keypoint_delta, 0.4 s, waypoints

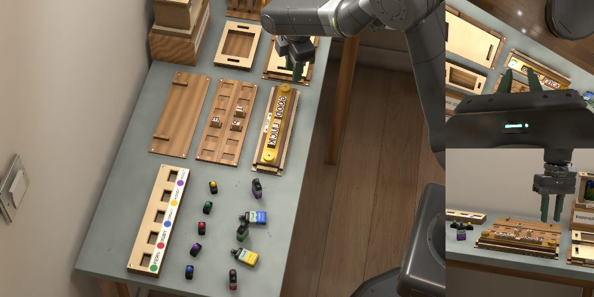R 142 1316 1149, 0 100 0, 33 0 -94, 31. Camera 1432, -1 82 58, 100 2 0

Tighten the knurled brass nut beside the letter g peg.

R550466443500499500501499500
